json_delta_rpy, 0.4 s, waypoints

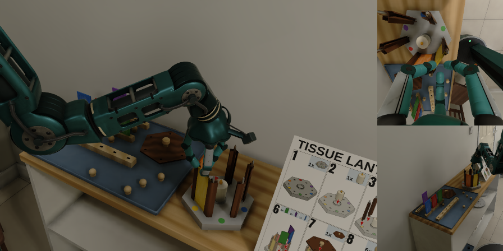R 218 -426 170, 0 1 -100, -56 83 1, 19, tips 0 -18 153, 15 9 152, -15 9 152. Base. Camera -337 -365 668, 82 -3 -57, 2 -100 8

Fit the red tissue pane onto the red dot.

{"arm": {"position": {"x": 67.2, "y": 60.9, "z": 32.9}, "rotation": {"roll": 0.3, "pitch": -0.1, "yaw": 18.5}, "grip": 0.16, "thumb": {"thumb_x": 0.0, "thumb_y": -2.0, "thumb_z": 0.0}, "index": {"index_x": 2.0, "index_y": 1.0, "index_z": 0.0}, "middle": {"middle_x": -3.0, "middle_y": 1.0, "middle_z": 0.0}}}
